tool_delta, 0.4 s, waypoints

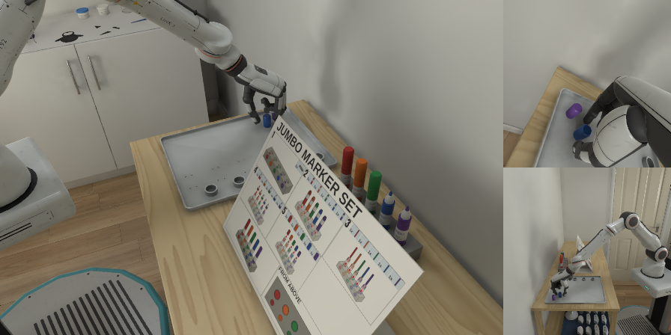R 6 678 1054, 0 100 0, 99 0 14, 21, tips 21 37 177, 22 96 178, 9 62 105, -14 57 94, -30 56 84. Base. Camera 715, -4 64 77, 100 6 0

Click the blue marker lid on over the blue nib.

R500500499500500500492t500505500i500494500m500501500r500500500l500500500 B500500500
